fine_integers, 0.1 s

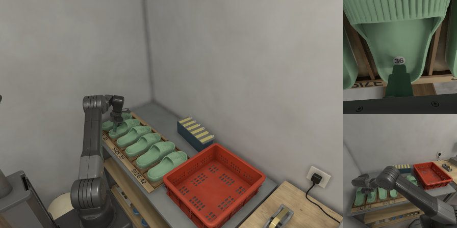R 428 560 56, -32 -1 -95, 0 -100 0, 0. Base. Camera -20 -688 1034, 51 65 -56, 78 -63 -3
42767,56009,5574,30952,52,-5085,0,0,0,0

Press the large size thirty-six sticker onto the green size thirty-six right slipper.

42894,55999,5402,31170,40,-3214,18,-13,-4,-2
